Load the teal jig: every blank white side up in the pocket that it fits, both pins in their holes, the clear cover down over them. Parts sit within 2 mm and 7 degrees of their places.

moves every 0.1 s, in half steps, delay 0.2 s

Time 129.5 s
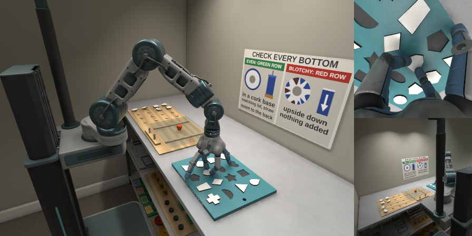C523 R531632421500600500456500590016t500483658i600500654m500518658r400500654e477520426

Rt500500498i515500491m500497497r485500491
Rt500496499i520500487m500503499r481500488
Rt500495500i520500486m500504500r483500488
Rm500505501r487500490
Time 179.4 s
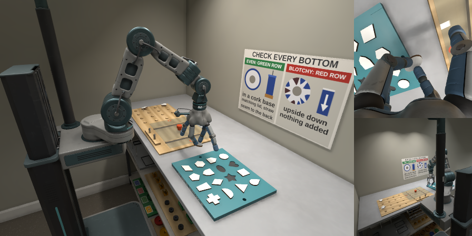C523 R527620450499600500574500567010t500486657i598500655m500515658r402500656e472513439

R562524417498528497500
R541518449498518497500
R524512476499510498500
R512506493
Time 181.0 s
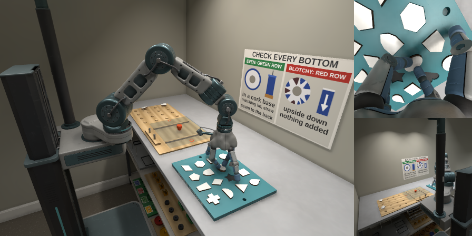C523 R544631428500600500589500546010t500486657i598500655m500514658r402500656e486524431

hold
hold
Rt500510495i502500500m500486492r498500498
Rt500504497i510500495m500493495r488500493
Rt500498499i519500489m500502498r481500488
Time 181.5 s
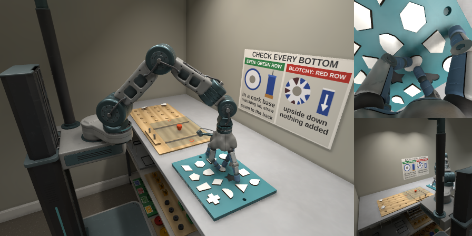C523 R544632428500600500589500546010t500485657i599500655m500514658r402500656e486524431

Rt500495500m500505500r481500488
Rt500495501i514500490r486500490
Ri509500493r490500492
R500496500i506500494
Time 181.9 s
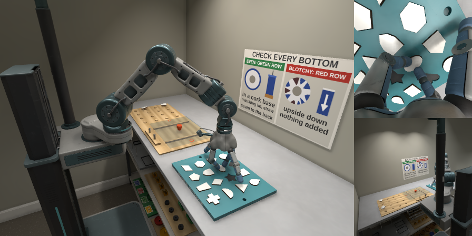C523 R544632428500600500589500546017t500482657i617500645m500518657r382500643e486524431

R498486501i505500495
R493470513t500491500i503500497m500509500r498500498
R481452533
R462444564499502498500m500508500
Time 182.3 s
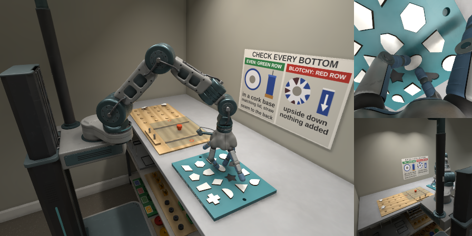C523 R544629429500600500589500546023t500479658i623500639m500520658r377500639e484522432

R441452596500504497500
R427466620500504497500
R422478629500506497500
R419484632502506499500
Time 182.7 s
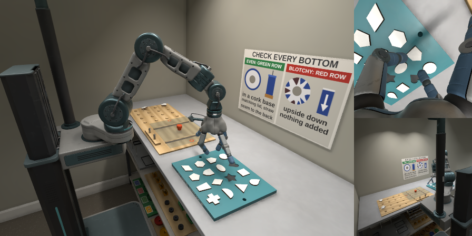C523 R530618450503600500590497543038t500472658i624500638m500528658r376500638e472513440

R419488632503506498500
R419492632502506496500e455484536
R417494633502506496500
R419496632503506498500
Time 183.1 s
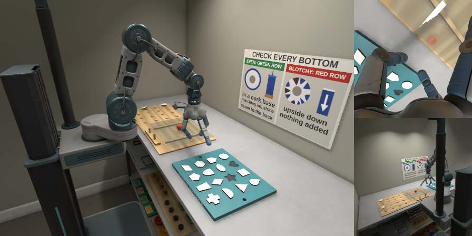C523 R515616475506600500592494539038t500472658i624500638m500528658r376500638e460507449

R420498633503506498500
R420498633502506496500
R419498632502506496500
R419500632503508498500
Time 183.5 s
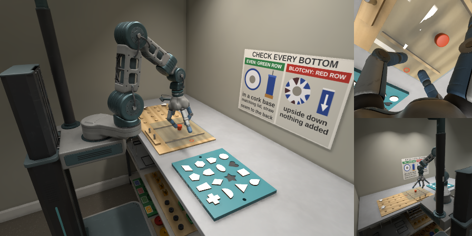C523 R498616502510600501593491535038t500472658i624500638m500528658r376500638e455506459

R420500633503508498500
R420500633502506496500
R419502632502506496500
R419502632502506496500
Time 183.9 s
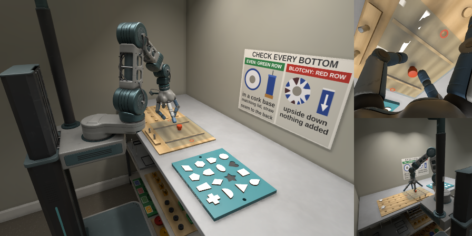C523 R481616530513599501595488530038t500472658i624500638m500528658r376500638e453506476

R419504632503506495500e474522602
R419504632503506495500
R419504629503506495500
R420506631503506495500
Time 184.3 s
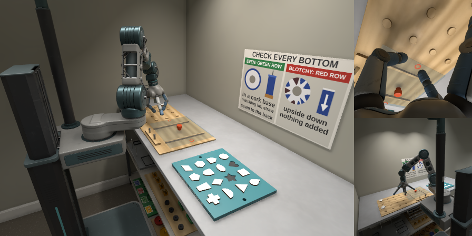C523 R461616561517599502596483524038t500472658i624500638m500528658r376500638e448510499

R419508632503506495500
R420508631505506496500
R423508628505506496500
R430510615503506495500
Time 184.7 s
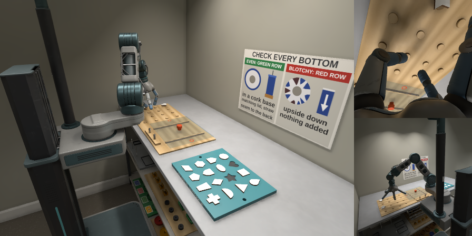C523 R446618586519598502596481520038t500472658i624500638m500528658r376500638e437518522

R441512596
R458510569503502498500
R478506540
R491502520
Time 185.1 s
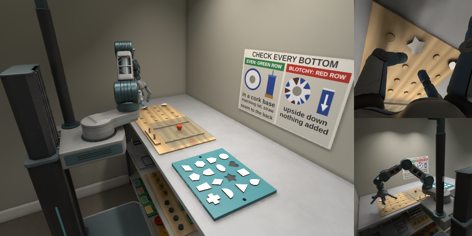C523 R433620607522598502596478516038t500472658i624500638m500528658r376500638e425528540

R498500507502500499500
hold
hold
hold
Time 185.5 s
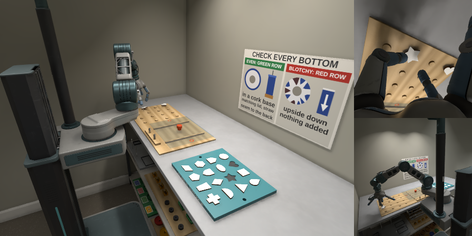C523 R432620609522597503596477516038t500472658i624500638m500528658r376500638e423529542

hold
hold
R503516500
R507532502501500502500
R510540502
